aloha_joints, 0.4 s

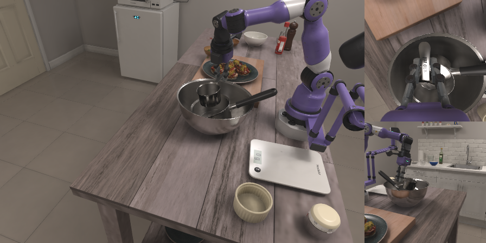R joints -24 20 89 60 74 -105, 298 26 166, -7 -30 -95, -95 32 -3, 17. Camera 211 796 540, 22 -76 -61, -95 -31 5
[-0.413, 0.354, 1.555, 1.052, 1.285, -1.836, 0.21]

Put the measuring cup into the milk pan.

[-0.489, 0.628, 1.441, 1.308, 1.300, -1.889, 0.00]
